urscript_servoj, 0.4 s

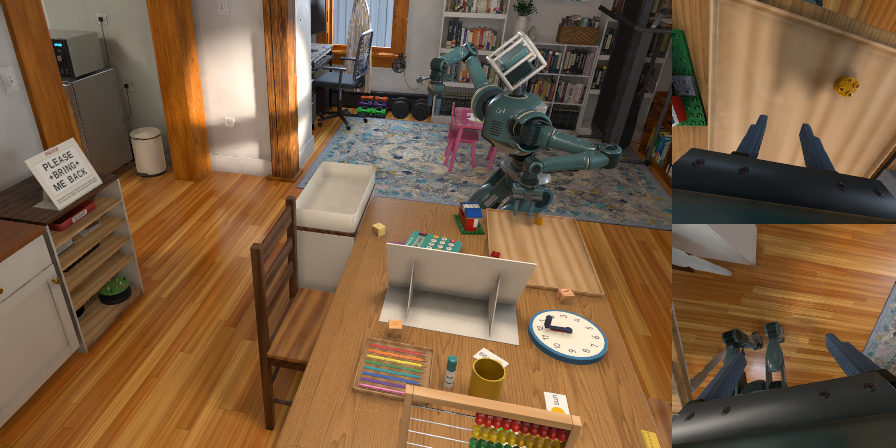R joints -7 129 31 122 -47 84 -136, 321 -266 1055, 0 0 -100, 0 -100 0, 110. L joints 94 133 -104 139 -101 85 -103, 151 457 820, 0 0 -100, -94 33 0, 46. Torso joints 304. Base. Camera 1172 2105 1768, -13 -86 -49, -99 14 1
servoj([-0.1293, 2.2571, 0.5327, 2.1371, -0.8187, 1.4682, -2.3796]) # right
rq_move(0) # right
servoj([1.6427, 2.3275, -1.8212, 2.4177, -1.7570, 1.4785, -1.8054]) # left
rq_move(149) # left
set_torso([0.304])
set_base([0.000, 0.000, 0.0000])

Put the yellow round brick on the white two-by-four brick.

servoj([-0.1304, 2.2598, 0.5344, 2.1372, -0.8173, 1.4672, -2.3783]) # right
servoj([1.6426, 2.3272, -1.8228, 2.4151, -1.7567, 1.4773, -1.8066]) # left
set_base([-0.010, -0.038, 0.1321])
